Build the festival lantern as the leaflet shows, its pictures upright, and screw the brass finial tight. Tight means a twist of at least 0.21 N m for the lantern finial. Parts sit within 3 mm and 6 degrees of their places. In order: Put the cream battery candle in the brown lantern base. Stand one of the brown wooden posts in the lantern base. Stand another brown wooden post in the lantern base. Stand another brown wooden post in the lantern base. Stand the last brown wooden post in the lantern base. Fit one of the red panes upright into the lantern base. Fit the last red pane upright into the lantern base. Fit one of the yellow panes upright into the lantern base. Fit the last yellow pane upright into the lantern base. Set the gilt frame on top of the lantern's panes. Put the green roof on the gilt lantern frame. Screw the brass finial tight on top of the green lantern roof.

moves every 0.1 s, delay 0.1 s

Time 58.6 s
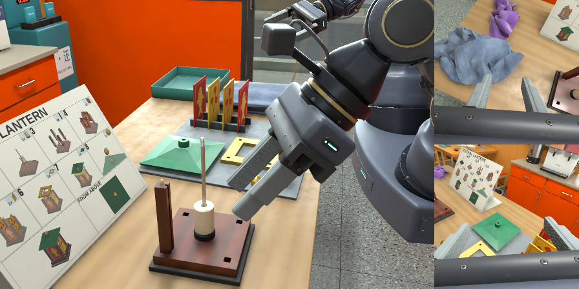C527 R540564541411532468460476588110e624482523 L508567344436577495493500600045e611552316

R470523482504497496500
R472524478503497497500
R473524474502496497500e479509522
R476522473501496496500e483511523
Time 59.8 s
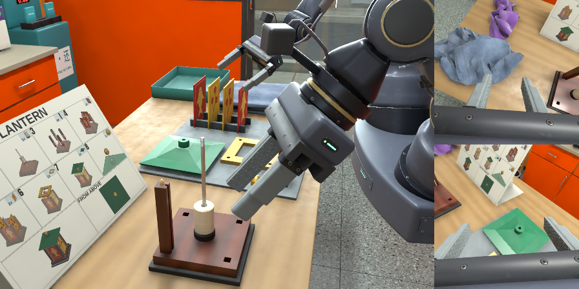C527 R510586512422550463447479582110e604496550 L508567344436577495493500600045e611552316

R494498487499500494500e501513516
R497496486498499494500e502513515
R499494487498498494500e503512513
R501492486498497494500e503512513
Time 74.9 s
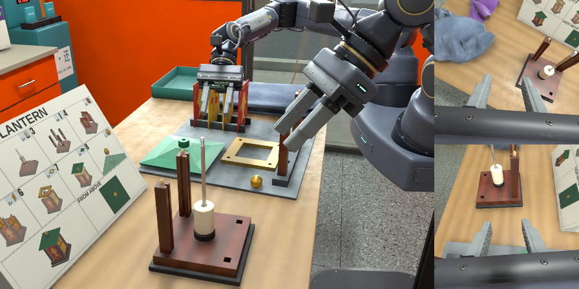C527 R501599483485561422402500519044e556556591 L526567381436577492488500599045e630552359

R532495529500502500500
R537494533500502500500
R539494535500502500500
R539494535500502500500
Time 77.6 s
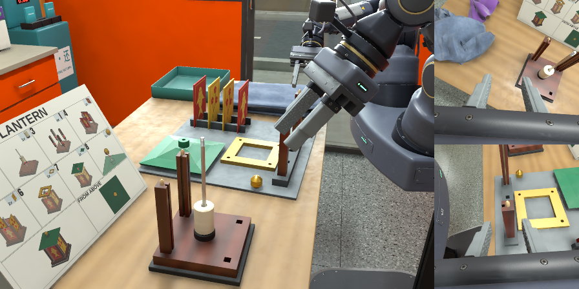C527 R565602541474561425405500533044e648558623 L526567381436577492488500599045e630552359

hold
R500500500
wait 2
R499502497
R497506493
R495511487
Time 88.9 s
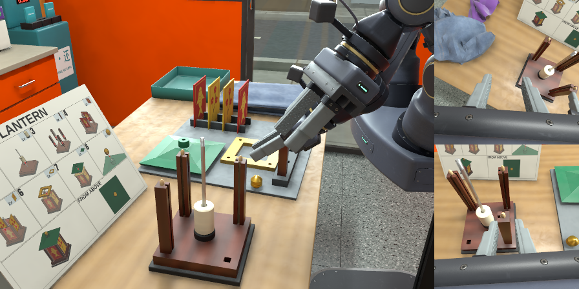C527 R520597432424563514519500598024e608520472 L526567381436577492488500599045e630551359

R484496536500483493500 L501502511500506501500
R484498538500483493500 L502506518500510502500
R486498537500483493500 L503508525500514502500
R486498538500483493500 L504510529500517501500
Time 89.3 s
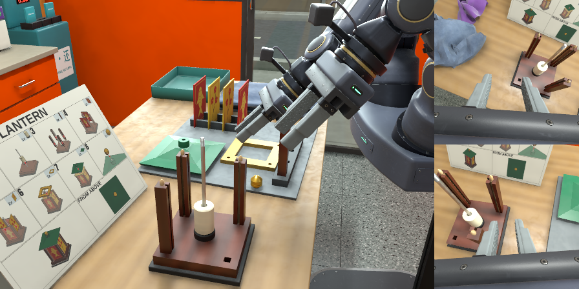C527 R512596447429570496494500600024e602505485 L526569387435576500499500600045e630554359

R485498539501482493500 L504510531500519502500
R484498539502482493500 L504511532500519502500e495524498
R485498538502483493500 L504510531500519502500e493523499
R486498540502483494500 L504511532501519501500e491523499
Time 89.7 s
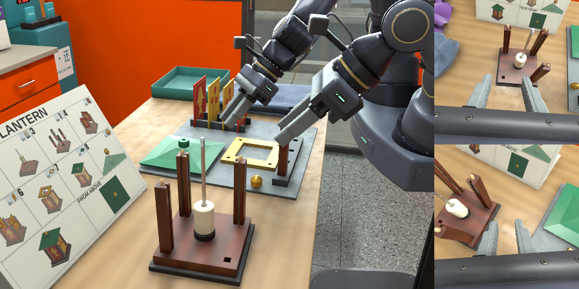C527 R506595463440578480468500595024e587496507 L527573400435574517526501596045e629563358

R486498541502483495500 L505511532501519501500
R488499543502484496500 L505510531501519502500
R490499546501486498500 L505510530501518502500
R494501550499488501500 L506510531501518501500
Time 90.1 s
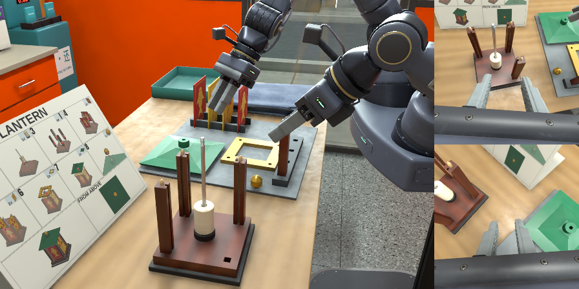C527 R500595480452582469446500584024e572497539 L529578413441572536552500585045e625571358

R496503553498489503500 L506510531501519501500
R497503554497490503500 L506510531502519501500e482520503
R497504553496491503500 L506510530502518501500e481520504
R496504555496491504500 L506511530502518501500
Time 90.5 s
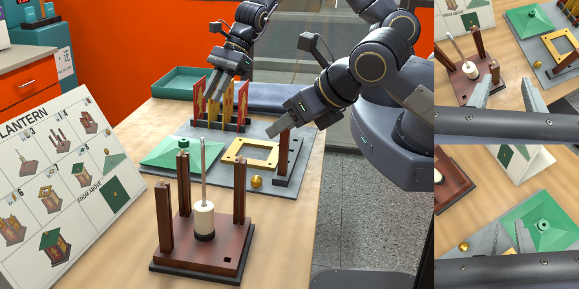C527 R497596502454579459434500575024e571503567 L531583426452570553574500567045e619579359

R497504554496491504500 L506511530501518501500
R497503554496491503500e518540560 L507510529501518501500
R497503555496491503500e521544554 L507510530502519501500
R498503554496491504500 L507510529502519501500
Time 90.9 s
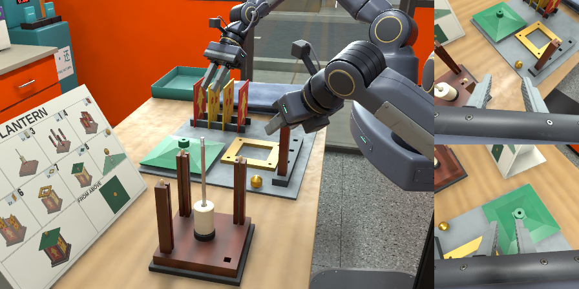C527 R496597526457574449424501565024e577518596 L533588439467568566589500545045e610585361

R498504554496491504500 L507511529502518501500
R498503552496491503500 L507510528502518501500e474513511
R497503552496491503500e517550526 L507510528502518500500e472513512
R497503552496491503500e513549519 L507511527502518500500e472511513
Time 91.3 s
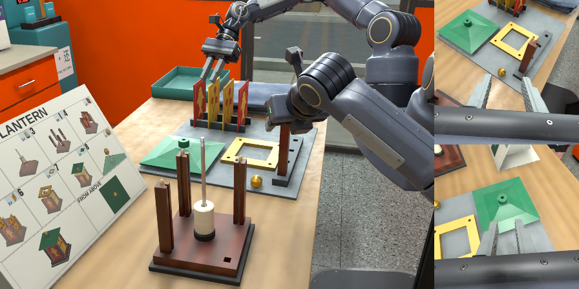C527 R494599549461569439416500554024e587538614 L536593451486565574598500518045e600591364

R498504555495491503500e508540512 L507511527502519500500e472510514
R498503552495491503500e501536505 L508510527502519500500e472508515
R498503551496491502500e494535500 L508510527502518500500e472507516
R499504549496491501500 L507510525501517500500e473508517
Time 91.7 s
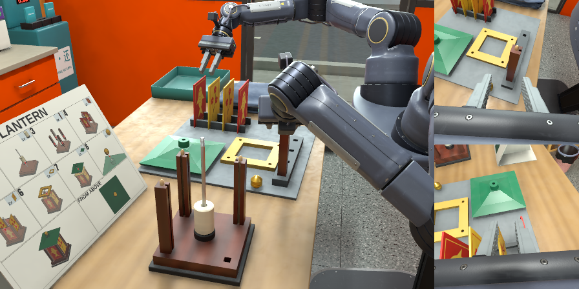C527 R493600572467562429410500543024e591557620 L539598464508563577599500490045e588595370

R499503545496492502500 L507509523501516500500
R499501535497494502500 L505507517501513500500
R499500521499496501500 L504505511501508500500
R500499508500498500500
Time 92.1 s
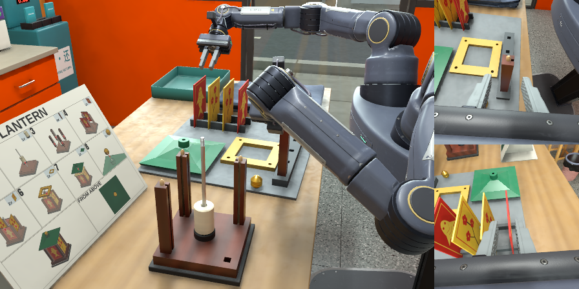C527 R492601590473557423406500533024e585565617 L541602472525562575595500469045e577598377

hold
R501499499 L501499499500500500500
hold
hold
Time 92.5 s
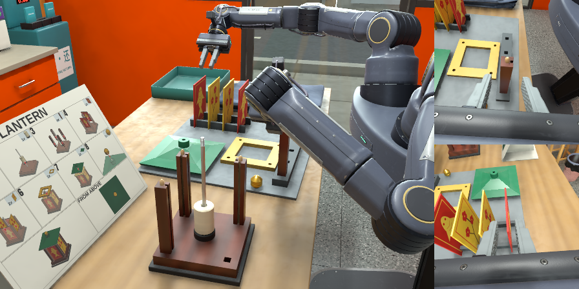C527 R492601591474557422405500532024e583566616 L541602473526562574594500467045e576598378

hold
R500499498
hold
R500499498
hold
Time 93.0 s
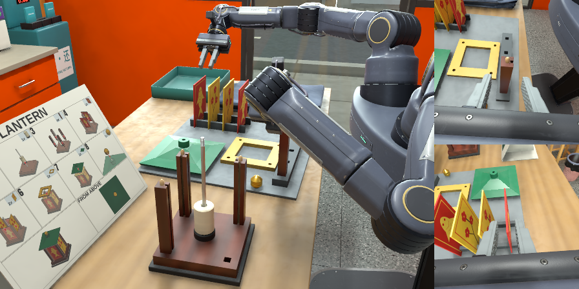C527 R492601591474557422405500532024e583566616 L541602473526562574595500467045e576598378

hold
hold
L502502503
L503506507
L505511513
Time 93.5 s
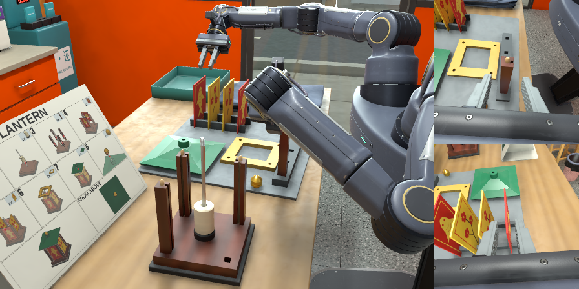C527 R492601591474557422405500532024e583566616 L541602473526562574595500467045e576598378

L507514518
L508515519
L507515517e498512509
L506513516
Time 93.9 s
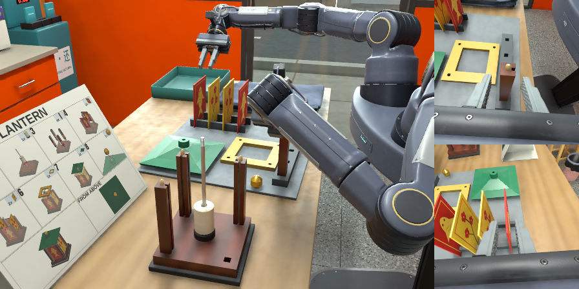C527 R492602591474557422405500532024e583566616 L543608481526562574594500467045e575601381

L505510513
L504507509
L503504505e498497499
L502502502e499495497
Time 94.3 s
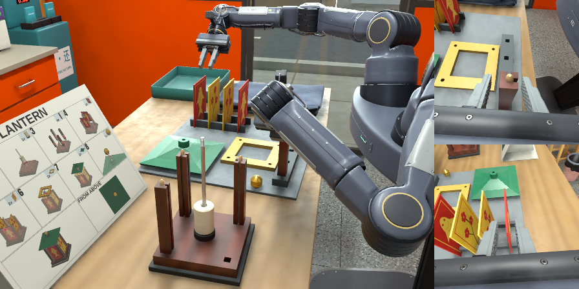C527 R492601591474557422405500532024e583566616 L545613487526562574594500467045e574605384

hold
hold
L501499499500500500466
hold
hold
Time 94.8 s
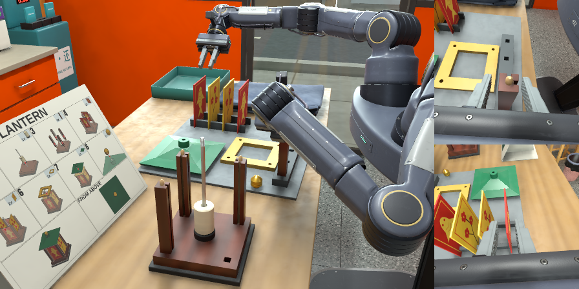C527 R492601591474557422405500532024e583566616 L545614487526562574595500467045e574604383

hold
hold
hold
hold
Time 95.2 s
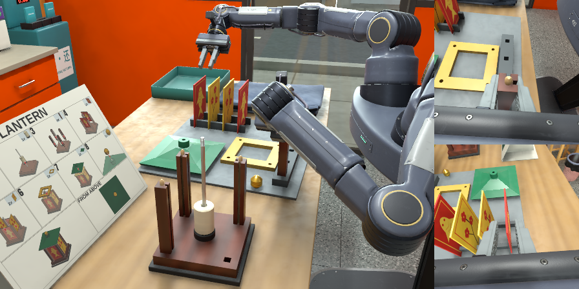C527 R492601591474557422405500532024e583566616 L546614487526562574595500467022e574604383

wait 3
L501500499
hold
hold
L501495499
L501488499
L501478500
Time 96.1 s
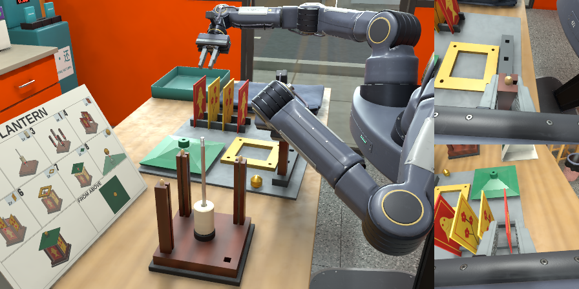C527 R492602591474557422405500532024e583566616 L545612487526562574595500467022e573603383

L502471498500499500500
L506473486500495500500e507489488
L511479473501489500500e528496477
L516489461501485500500e549502469
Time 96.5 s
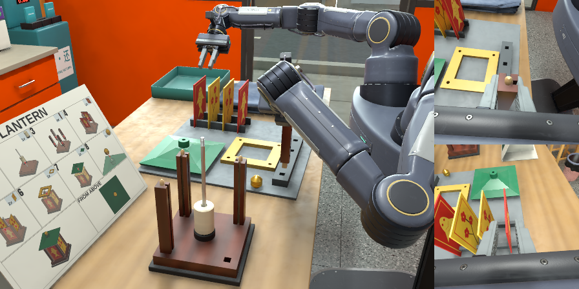C527 R491602591474557422405500532024e583566616 L547602483521562576596500473022e572597381

L518497455500483500500e563504469
L519500453500482500500e572505475
L518500452500481500500e576504482
L512500456500482500500e568503490
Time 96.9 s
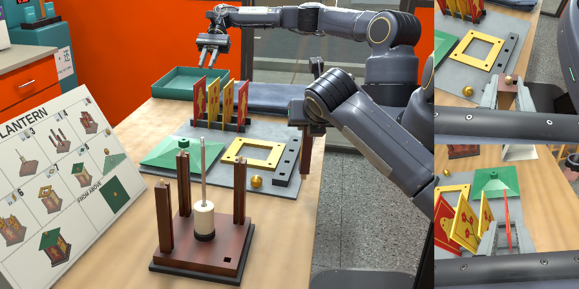C527 R492601591474557422405500532024e583566616 L554600464501561579600500499022e599599368

L504501458500482500500e559502497
L491501463500481499500e542500500
L480500469500481499500e524498500
L473500471500482500500e513497500
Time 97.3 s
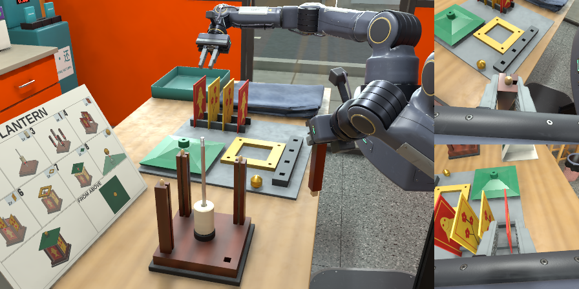C527 R492601591474557422405500532024e583566616 L553600447479561576596500527022e624600366

L470500473500482501500e508496499
L469500473499481500500e503496498
L468500473500481500500e500497498
L468499473500481501500e497497499
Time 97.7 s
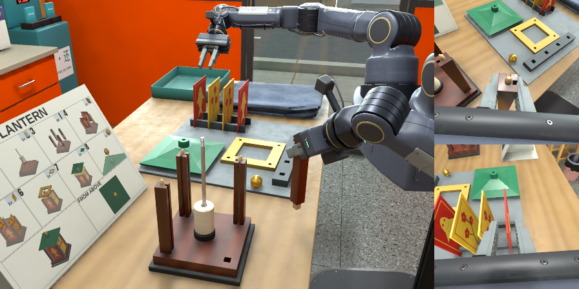C527 R492601591474557422405500532024e583566616 L540600435459562567585500552022e628598365

L469500472500481501500
L469499472500481500500
L469500472500481500500
L469500472499481500500e490496497
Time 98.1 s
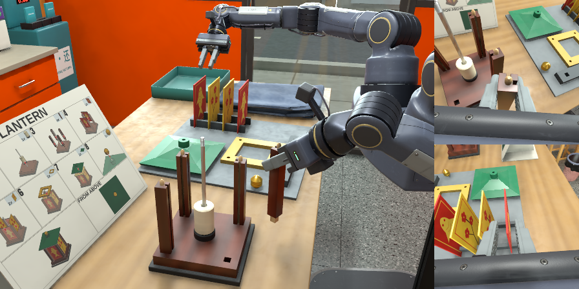C527 R492601591474557422405500532024e583566616 L526601423442562553567499574022e627596364

L470499473500481501500
L470499472500481501500
L471499472500481500500
L471500472500481500500e482497499
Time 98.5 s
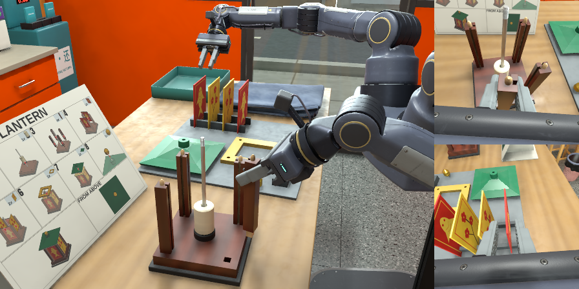C527 R492601591474557422405500532024e583566616 L512601411429561535544500590022e622594363

L473502474500483500500e482502501
L483510483500488500500
L493515493
L499511498499498501500
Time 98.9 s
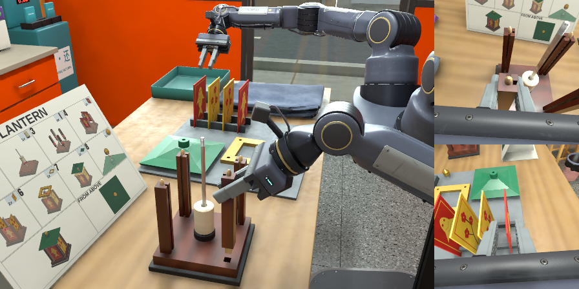C527 R491601591474557422405500532024e583566616 L502604402424562520525499597022e616594363

hold
L502500500500500500500
hold
L501499500
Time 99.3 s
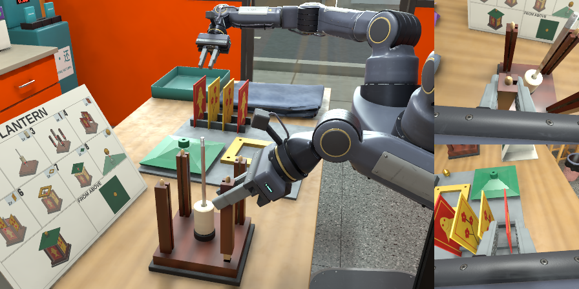C527 R492601591474557422405500532024e583566616 L502606402423561519524500597022e616596364

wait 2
L501502501
L501505503
L501506502
L501505501
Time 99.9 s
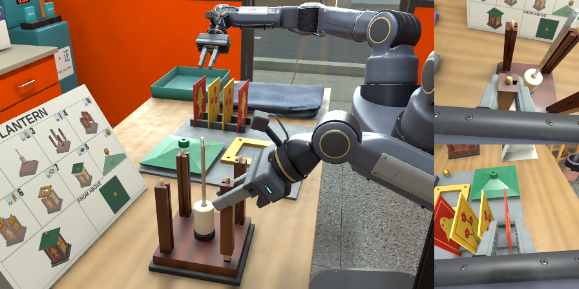C527 R492601591474557422405500532024e583566616 L502607402423562519524500597022e616597364

L501504500
L501503499
hold
hold
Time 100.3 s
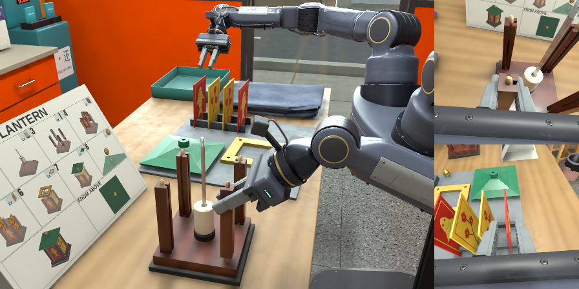C527 R492601591474557422405500532024e583566616 L502609403423561519524500597022e617598365

hold
L502501500
L502502500
L501504500
L501507500
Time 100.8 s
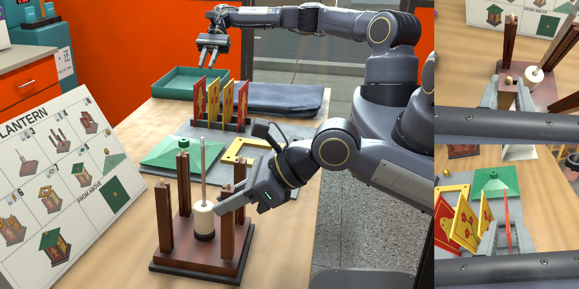C527 R492601591474557422405500532024e583566616 L502610402423561519524500597022e617598365

L501506500
L501503500500500500523e499505502
hold
hold
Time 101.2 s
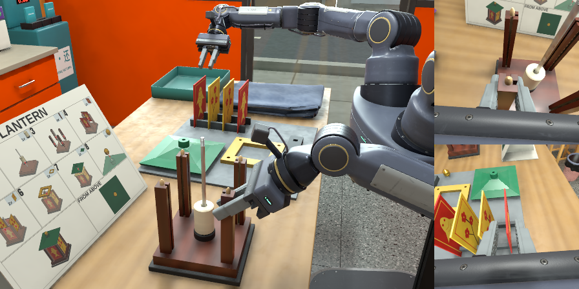C527 R492601591474557422405500532024e583566616 L502612403423561519524500597022e618600366

hold
hold
hold
hold
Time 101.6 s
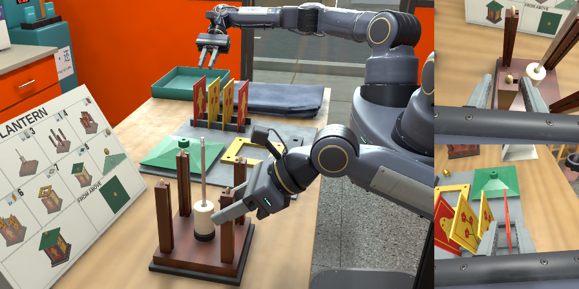C527 R492601591474557422405500532024e583566616 L502613403423562519524500597045e618600366

hold
R500502497 L504496499
R498505492 L509493498
R496510486500499500500 L517487496
R494513482 L522482493
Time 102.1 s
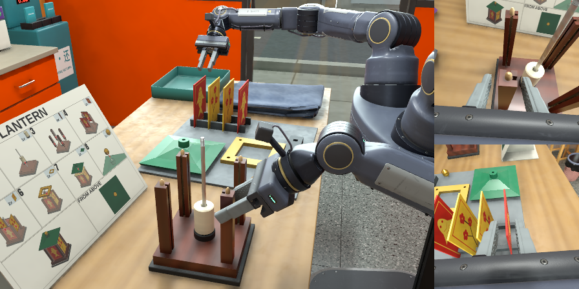C527 R491603588474557422405500532024e582566616 L505611402423561519524500597045e619599365

R493514481 L524478487500503500500e522486496
R494513482 L523476482500506500500e523484496
R495512483 L520475473500509499500e520484496
R496510486 L517475466500511499500e514486497
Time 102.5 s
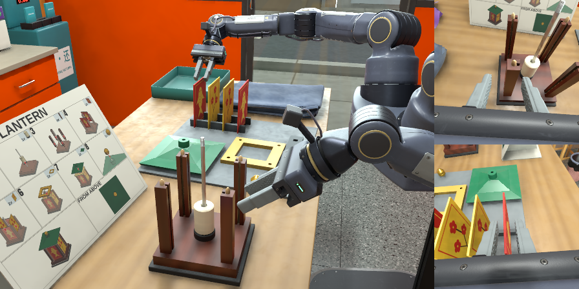C527 R488609581474557422405500531024e580570614 L515601396425562523529500596045e629593363

R498506489 L516472461500514500500e508487497
R499503494500500500476 L515472461500515501500e501488496
L515473461500514501500e494487495
L514475464501513500500
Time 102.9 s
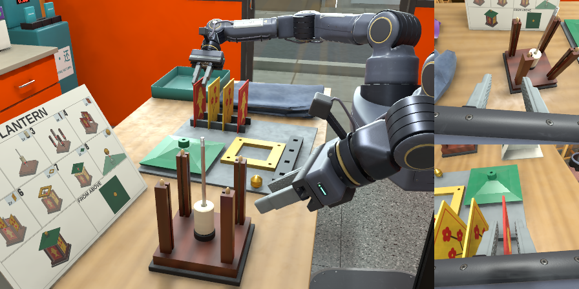C527 R486612577474557422405500531024e579572613 L521590379431562537548500588045e633587362

R501499500 L510482474500510500500
L507488483500507500500
L504494492
L502498498
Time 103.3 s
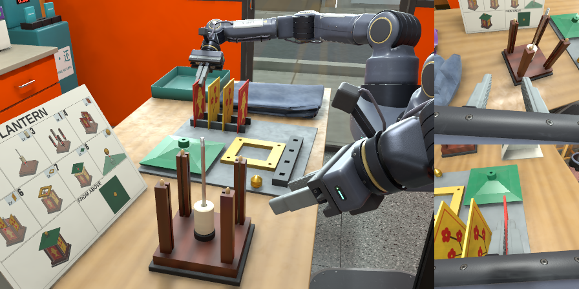C527 R486612576474557422405500531003e579572613 L525583368436561547559500581045e630582360

hold
hold
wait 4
R502500501 L501499501
hold
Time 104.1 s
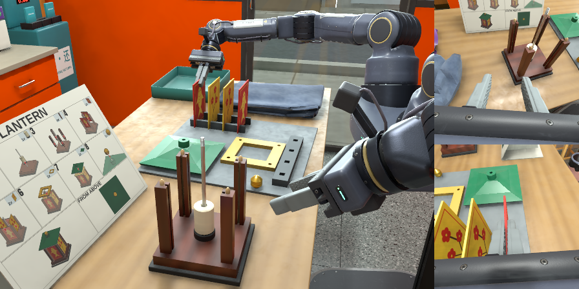C527 R486612576474557422405500531003e579572613 L525583368436562547559500581045e630582360

hold
R502500501
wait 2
R501495500
R501488500
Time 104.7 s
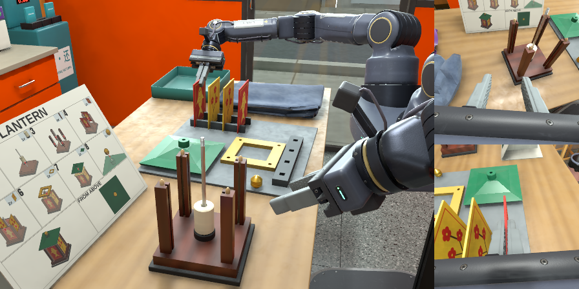C527 R487612577474557422405500532003e579572613 L525583368436562547559500581045e630582360

R501477500
R501469497
R501468484
R500471470
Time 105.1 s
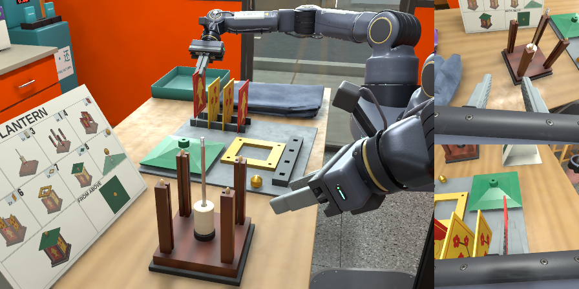C527 R486602576474557422405500531003e580567614 L525582369436562547559500581045e630582360

R499476457500499500500
R499481450
R499483447
R499484448499499501500
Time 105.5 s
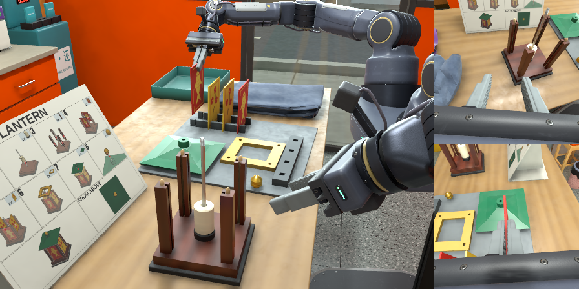C527 R486593556475558422405500530003e578562613 L525583368436562547559500581045e630582360

R499484448e487487490
R499484448500499500500
R499484448
R499484448
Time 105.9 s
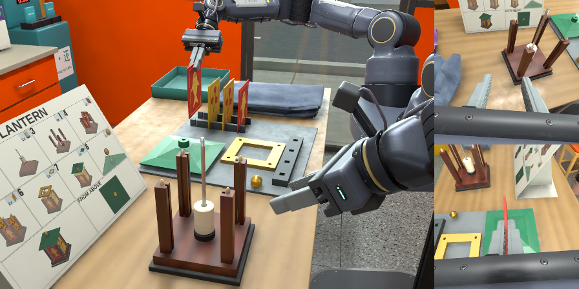C527 R485586533476558422404500529003e573556609 L525583368436562546559500581045e630582360

R499484449
R500484448500499501500 L501499501
R499484448
R499483449499499500500
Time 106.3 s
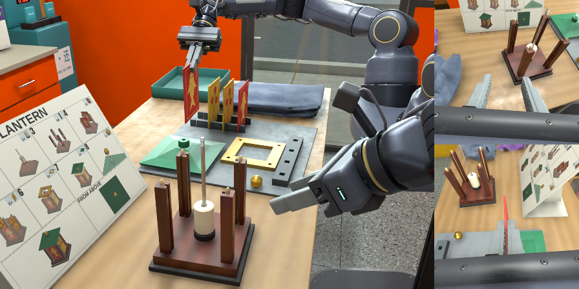C527 R484580511477558422404500528003e565551601 L525583368436562547559500581045e630582360

R499483448
R499484448500499500500
R499484449
R499484449e483485464
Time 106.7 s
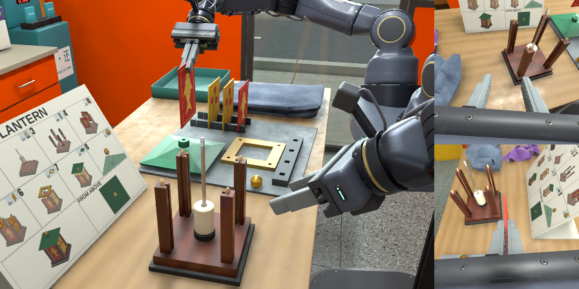C527 R483573487479558421404500526003e556545588 L525583368436562547559500581045e630582360

R500484449e485485462
R500483448499499501500e485488459
R499484449e486491456
R499483449500499500500e488493453
